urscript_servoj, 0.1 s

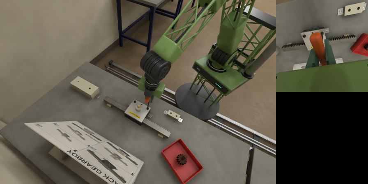R joints -5 29 102 0 49 -25, 811 71 136, -1 0 -100, -51 86 0, 17. Torso joints 537. Base. Camera 1104 368 763, -35 -48 -81, -84 55 4
servoj([-0.0942, 0.5140, 1.7747, -0.0010, 0.8613, -0.4348])
rq_move(214)
set_torso([0.537])
set_base([0.000, 0.000, 0.0000])

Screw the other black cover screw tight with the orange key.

servoj([-0.0951, 0.5139, 1.7750, -0.0048, 0.8604, -0.7804])
rq_move(255)
set_base([0.000, 0.000, 0.0001])
